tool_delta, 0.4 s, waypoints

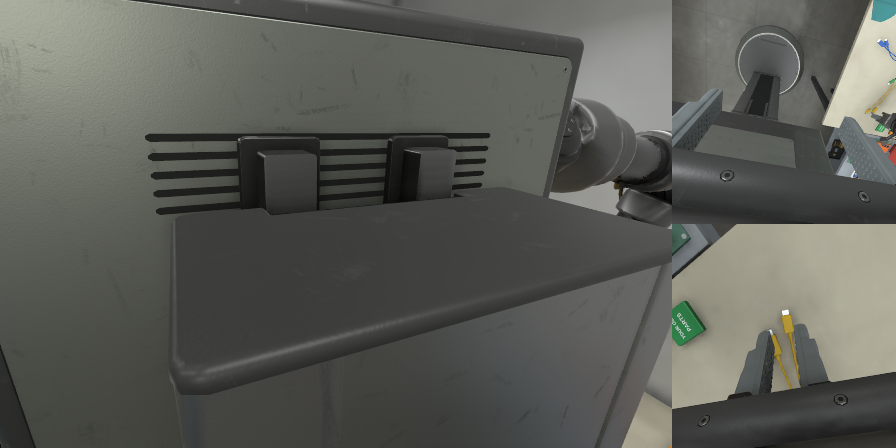R 490 572 488, 2 95 -30, -100 0 -4, 21. L -61 13 487, 0 100 0, 91 0 41, 110. Base. Camera 653, 1 32 95, 100 -3 0

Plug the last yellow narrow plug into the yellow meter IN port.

R500499513500500499500 L500500500 B500500500
